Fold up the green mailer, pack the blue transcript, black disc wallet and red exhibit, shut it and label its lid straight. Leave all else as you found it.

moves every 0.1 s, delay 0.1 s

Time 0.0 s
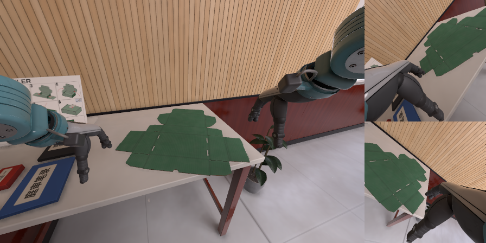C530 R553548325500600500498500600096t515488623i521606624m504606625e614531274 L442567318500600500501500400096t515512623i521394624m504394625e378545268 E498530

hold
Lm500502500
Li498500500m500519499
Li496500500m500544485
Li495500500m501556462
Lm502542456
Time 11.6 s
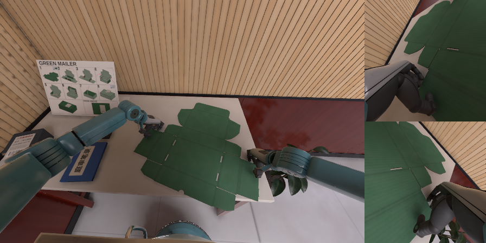C549 R577646310500599483501517599026t516519607i516576607m506544574e626570246 L462646356488599488431483429026t517481606i516425607m506457574e408583291 E503549

R499500495500494500500 L491500470499493500500
R499501495500494500500 L491500470499494500500
R500501495500494500500 L491500470499494500500
R499501495500494500500 L492500470499494500500
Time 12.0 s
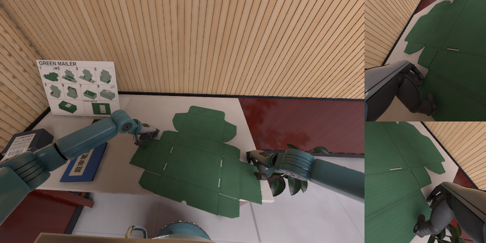C549 R576646308502599483492517598026t516519606i516575608m506544574e627568244 L458646343489599487439483423026t517481606i516424607m506457574e398585282 E503549

R499501495499493500500 L493501470500494500500
R499501495499493500500 L493501470500494500500
R498501495500494500500 L493500470499494500500
R498501494500494500500i500500499 L493500470499494500500
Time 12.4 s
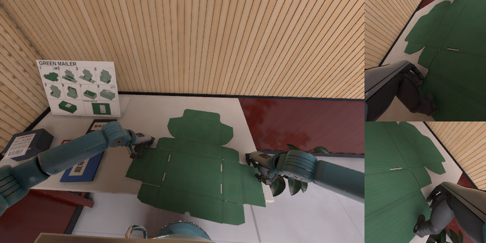C549 R576646306503599483482517597026t516519606i516575608m506544574e628567243 L454646330490599486446483417026t517481606i516425607m506457574e390585273 E503549

R498501494500494500500 L494500469500494500500
R497501495499494500500 L494501469500494500500
R497500495499494500500 L494501469499495500500
R497496496500494500500i500500501 L495497472499495500500
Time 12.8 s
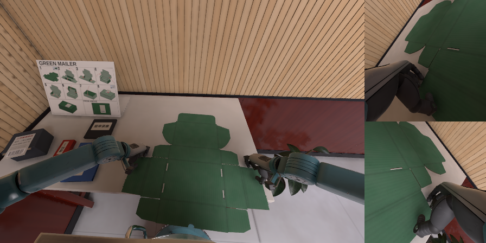C549 R575646303505598483472517594026t516519606i516575607m506544574e628566243 L451646315492599485455483413026t517481606i516424607m506457574e382584262 E503549

R500478500 L499478485e491489497
R502462504500499500500 L501462499500499500500e494485508
R502471504 L502471503
hold
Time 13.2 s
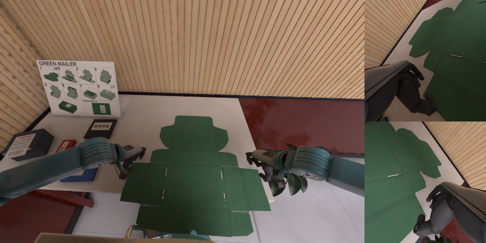C549 R575636304505599484469517594026t516519606i516575608m506544574e630561242 L451636312493599485457483411026t517481606i516425607m506457574e380580262 E503549

hold
R500500500 L500500501
B499500500
B492501500
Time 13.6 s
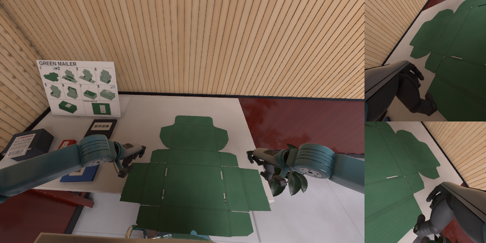C549 R575635304505599484469517594026t516519606i516575608m506544574e630560241 L451635312493598484457483411026t517481606i516425607m506457574e379579263 E503549

B480501499
B466501499
B454502499
B446502499
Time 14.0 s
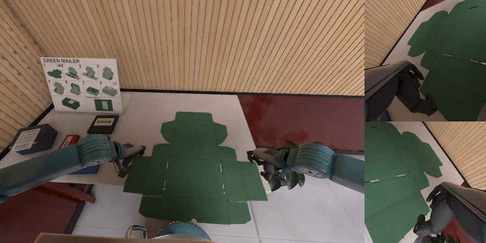C549 R575635304505598484469517594026t516519606i516575608m506544574e630560241 L451635312493598484457483411026t517481606i516425607m506457574e379579263 E503549

B443502499
B443503499
B446503498
B453502498
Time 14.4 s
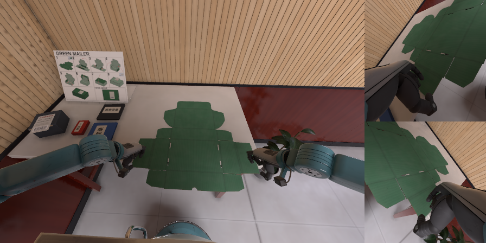C549 R575635304505599484469517594026t516519606i516575608m506544574e631560245 L451635312493599484457483411026t517481606i516425607m506457574e380579266 E503549

B464501499
B477501500
B490501500
hold
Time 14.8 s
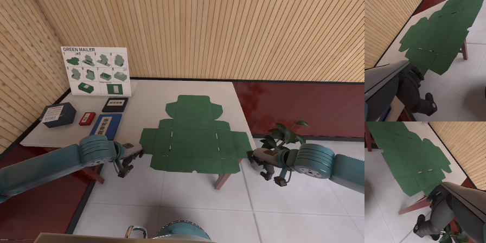C549 R575635304505599484469517594026t516519606i516575608m506544574e630560243 L451635312493599485457483411026t517481606i516425607m506457574e379579264 E503549

hold
hold
hold
hold
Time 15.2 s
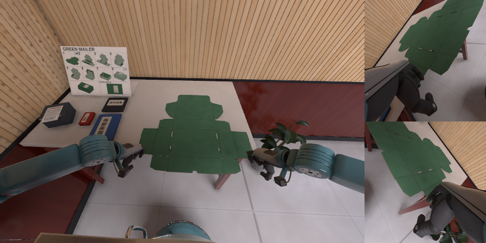C549 R575635304505599484469517594026t516519606i516575608m506544574e630560242 L451635312493599484457483411026t517481606i516425607m506457574e379579263 E503549

L500500500
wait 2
R485500500504499502500 L516500512502508499500
R471499500508499503500 L532500524504515498500
R466500500510499504500 L538500529505518498500
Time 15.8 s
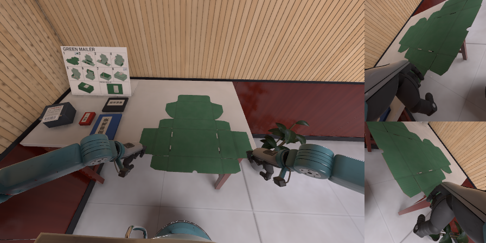C549 R572635304504599486468515594026t516519606i516575608m506544574e630561242 L454635314493599486453484413026t517481606i516425607m506457574e381581265 E503549

R465500500510499504500 L538499528505519498500
R464499499510498504500 L537499528505519497500
R465499500510498504500 L537499529505518497500
R466500500510499504500 L537500528505518497500
